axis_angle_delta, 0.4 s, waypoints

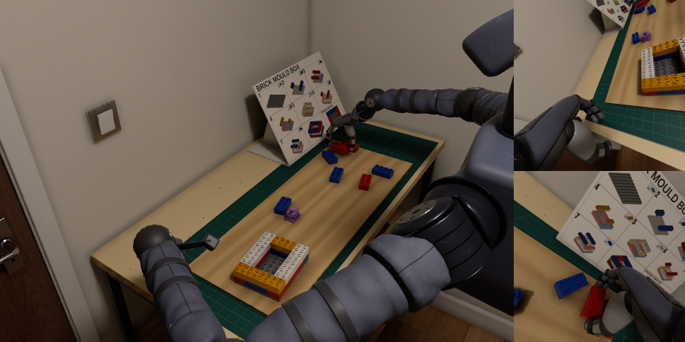R 670 -470 43, 0 0 -100, 100 6 0, 62, tips 15 7 124, 24 84 125, 6 83 125, -10 40 66, -21 39 60. L 561 341 106, 0 0 -100, -76 65 0, 42, tips 15 -18 124, 23 -75 125, 7 -75 125, -10 -40 66, -21 -39 60. Camera -77 727 852, 58 -60 -55, -73 -68 -4

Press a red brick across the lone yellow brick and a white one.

right position: -1.6 5.3 4.5; rotation: -0.15 0.37 0.92 1.0; gripper: 4.3; thumb: 0.3 3.6 -0.6; index: -0.1 -1.7 -0.2; middle: -0.1 -1.4 -0.3; ring: 0.0 0.0 -0.4; little: 0.1 0.0 -0.3
left position: -0.1 0.0 0.0; gripper: 4.2; thumb: 0.0 0.0 0.0; index: 0.0 0.0 0.0; middle: 0.0 -0.1 -0.1; ring: 0.0 0.0 -0.1; little: 0.0 0.0 0.0
